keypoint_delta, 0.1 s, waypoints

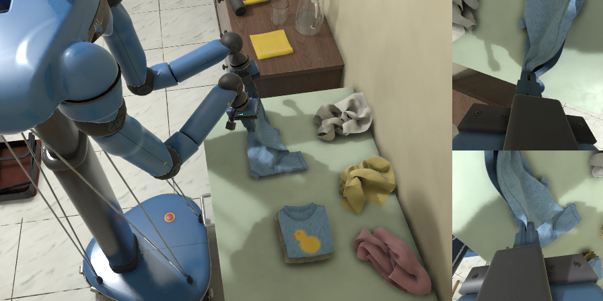R 26 1267 1011, 28 96 4, 95 -26 -18, 3. L 41 1265 1158, 32 93 -16, -94 29 -19, 3. Base. Camera 2172, -4 81 58, 100 5 0

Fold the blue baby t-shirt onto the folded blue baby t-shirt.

R511457467543488503533484509 L502452464521496513511496511 B500501500
